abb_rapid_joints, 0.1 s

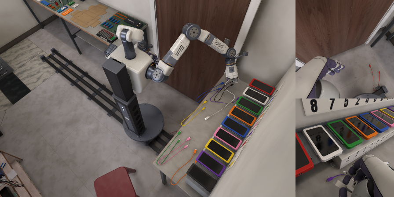R joints 131 10 133 90 -11 41 -50, 432 -652 955, 30 -29 -91, -87 -48 -14, 2, tips 18 33 107, 19 55 108, 7 45 64, -10 43 56, -22 42 51. L joints 14 27 -26 126 51 -96 53, 365 64 785, -50 -44 -74, -86 21 46, 96, tips 15 12 123, 21 -106 124, 4 -106 125, -13 -107 122, -28 -104 102. Torso joints 609. Base. Camera -589 -728 2104, 39 39 -84, 59 -80 -10
T_ROB_R: MoveAbsJ [131.2,10.2,133.0,89.7,-11.2,41.0,-50.2], vmax, fine, tool0;
T_ROB_R: g_MoveTo 1.7;
T_ROB_R: Set_thumb [18.0,32.9,107.5];
T_ROB_R: Set_index [18.9,54.6,108.4];
T_ROB_R: Set_middle [6.9,44.6,63.6];
T_ROB_R: Set_ring [-10.5,42.8,56.4];
T_ROB_R: Set_little [-22.0,41.9,51.3];
T_ROB_L: MoveAbsJ [13.9,26.6,-26.4,126.2,51.3,-96.3,53.3], vmax, fine, tool0;
T_ROB_L: g_MoveTo 96.0;
T_ROB_L: Set_thumb [15.1,12.0,123.1];
T_ROB_L: Set_index [21.1,-105.7,124.2];
T_ROB_L: Set_middle [4.0,-106.2,125.3];
T_ROB_L: Set_ring [-12.6,-106.9,121.5];
T_ROB_L: Set_little [-28.2,-104.4,102.2];
Set_torso [609.1];
Set_base [0.0,0.0,0.0];

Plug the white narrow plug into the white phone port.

T_ROB_R: MoveAbsJ [132.1,10.9,132.4,89.3,-7.2,45.2,-46.1], vmax, fine, tool0;
T_ROB_R: g_MoveTo 0.0;
T_ROB_R: Set_thumb [19.0,35.9,104.4];
T_ROB_R: Set_index [19.7,50.5,106.3];
T_ROB_R: Set_middle [6.9,44.6,64.6];
T_ROB_R: Set_ring [-10.5,42.8,57.4];
T_ROB_R: Set_little [-21.0,40.9,52.3];
Set_base [0.0,-0.1,0.0];
